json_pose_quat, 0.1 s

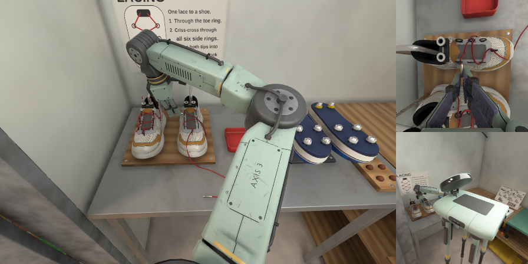R 782 -100 142, 14 -26 -96, -95 25 -20, 5. Base. Head -17 41. Camera 236 -25 517, 72 -22 -66, -29 -96 0
{"arm": {"position": [0.782, -0.100, 0.142], "rotation": [0.025, 0.596, -0.789, 0.148], "gripper": 0.005}, "base": [0.000, 0.000, 0.000], "head": [-0.299, 0.722]}

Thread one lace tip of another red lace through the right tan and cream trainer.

{"arm": {"position": [0.770, -0.093, 0.144], "rotation": [-0.035, 0.719, -0.689, 0.085], "gripper": 0.000}}
